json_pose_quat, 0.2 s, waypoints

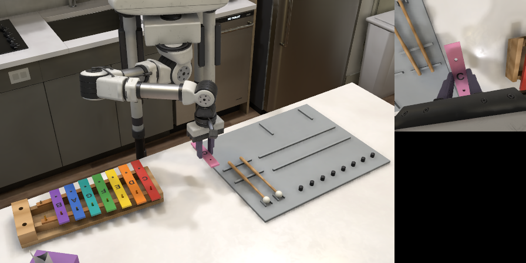R 600 60 114, 1 -1 -100, 35 -94 1, 29. Base. Camera 1745 -129 1041, -80 11 -59, 14 99 0
{"arm": {"position": [0.600, 0.060, 0.114], "rotation": [0.004, 0.984, 0.176, 0.002], "gripper": 0.029}, "base": [0.000, 0.000, 0.000]}

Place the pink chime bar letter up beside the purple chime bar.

{"arm": {"position": [0.615, 0.003, 0.114], "rotation": [0.006, 0.984, 0.175, 0.002], "gripper": 0.019}}
